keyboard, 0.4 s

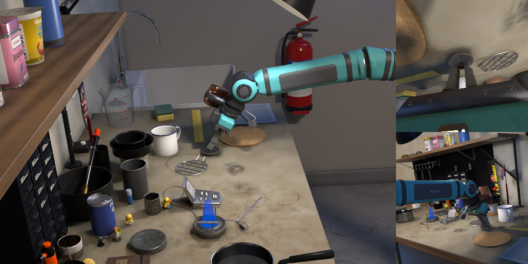R -10 740 1601, -51 86 2, -4 0 -100, 13. Camera 1672, -3 40 92, 100 7 0

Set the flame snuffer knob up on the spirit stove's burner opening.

> a1 r71 s36 q3 x13
